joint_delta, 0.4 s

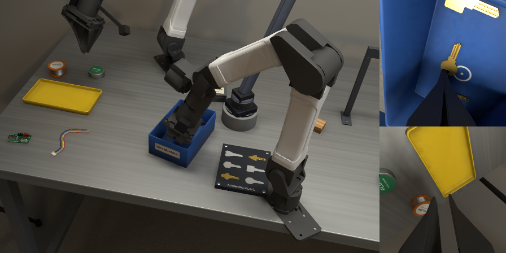R joints -8 -18 119 51 87 45, 339 -299 142, 48 -1 -88, 70 61 37, 16. L joints 65 -1 133 30 105 106, 200 4 18, 36 -17 -92, -62 69 -37, 0. Camera 589 763 796, -37 -66 -66, -89 45 5

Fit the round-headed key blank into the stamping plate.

L500503463578495507513
